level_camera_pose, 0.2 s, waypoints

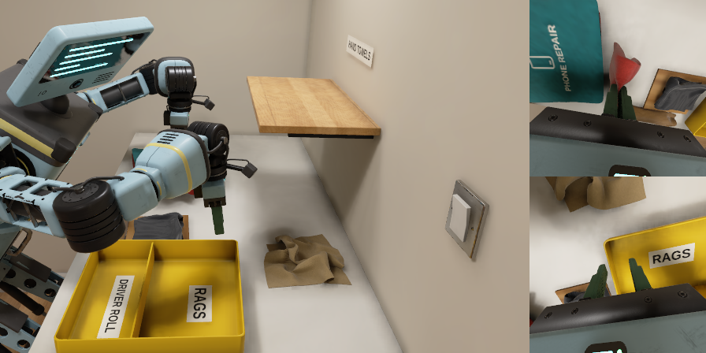R -76 544 967, 13 99 2, 10 1 -99, 39. L -219 501 1319, 0 100 2, 10 2 -99, 4. Base. Camera 661, 2 40 92, 100 -5 0
R481636492513599502510501401039 L445625580500600502510502401004 B500500500

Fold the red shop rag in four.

L441626584499600502510502401006
